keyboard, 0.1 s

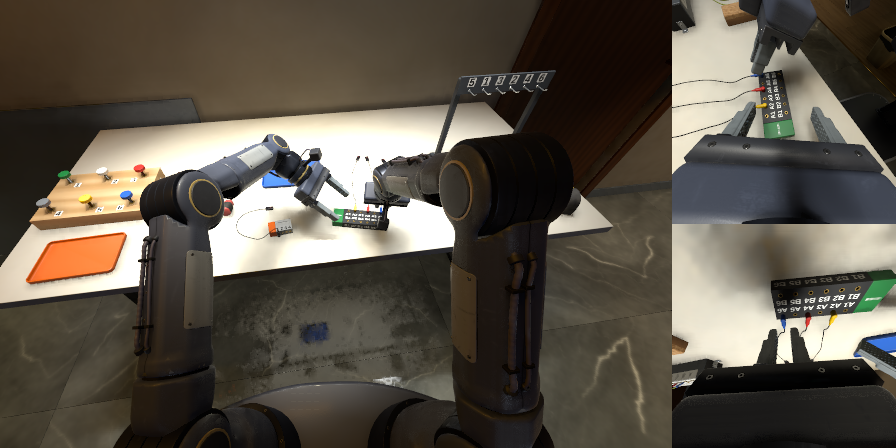R 133 572 565, 6 87 50, -99 0 12, 18. L 10 555 548, 76 62 -20, -33 10 -94, 80. Camera 632, 0 76 65, 100 0 0

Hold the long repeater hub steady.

L> d3 f7 w2 k2 q3 l2
